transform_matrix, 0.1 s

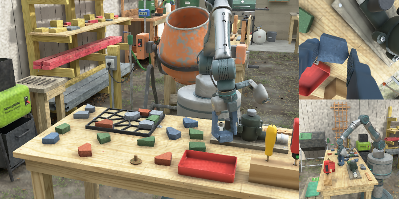R 561 50 90, -5 20 -98, -26 95 20, 59. Base. Camera 1760 -147 625, -94 -9 -33, -10 100 -1
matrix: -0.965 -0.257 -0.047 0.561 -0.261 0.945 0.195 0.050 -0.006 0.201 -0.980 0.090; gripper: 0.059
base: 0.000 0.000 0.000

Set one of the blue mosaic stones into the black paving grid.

matrix: -0.930 -0.360 -0.074 0.530 -0.368 0.913 0.178 -0.006 0.004 0.192 -0.981 0.090; gripper: 0.050
